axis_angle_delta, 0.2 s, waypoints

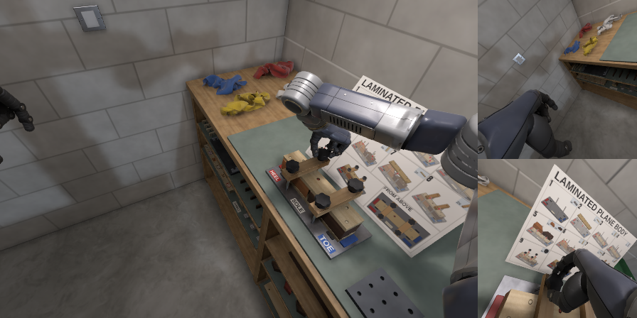R 575 -242 142, 0 0 -100, 19 -98 1, 27, tips 15 24 124, 22 66 126, 4 65 125, -10 43 56, -22 42 51. L 402 382 342, 0 0 -100, -100 0 0, 44, tips 15 -6 124, 15 -87 125, 6 -44 74, -10 -40 66, -21 -39 59. Base. Head 0 46. Camera 115 0 594, 69 0 -72, 0 -100 0

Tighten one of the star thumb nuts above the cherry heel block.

right position: 0.0 0.2 0.0; rotation: 0.64 0.38 0.67 0.4; gripper: 2.2; thumb: -0.1 -0.1 0.0; index: 0.0 0.1 0.0; middle: 0.0 0.1 0.0; ring: 0.0 0.0 0.0; little: 0.0 0.0 0.0
left position: 0.0 0.0 0.0; index: 0.0 0.0 0.0; middle: 0.0 0.0 0.0; ring: 0.0 0.0 0.0; little: 0.0 0.0 0.0
base: 0.0 0.0 0.0
